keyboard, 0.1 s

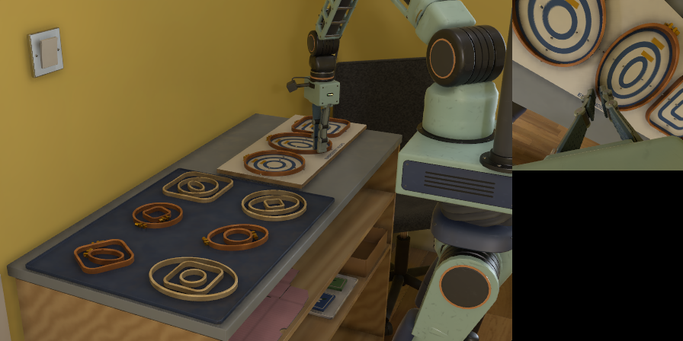R 174 650 1789, 0 100 0, -39 0 92, 13. Base. Camera 693, 0 38 93, 100 0 0

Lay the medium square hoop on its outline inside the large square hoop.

> a6 r12 s7 q2 x1
